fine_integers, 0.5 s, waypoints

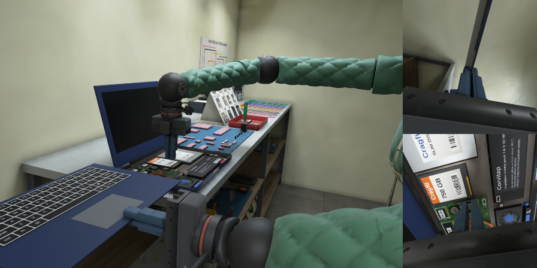R 803 193 55, 0 -1 -100, -100 0 0, 6. L 654 614 89, 100 0 0, 0 0 100, 3. Base. Camera 391 999 343, 35 -91 -23, -93 -37 6
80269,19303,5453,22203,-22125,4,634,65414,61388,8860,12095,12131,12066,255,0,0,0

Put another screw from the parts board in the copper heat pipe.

80819,23120,5425,22261,-22166,25,32,65393,61335,8931,12021,12054,12114,0,1,5,1
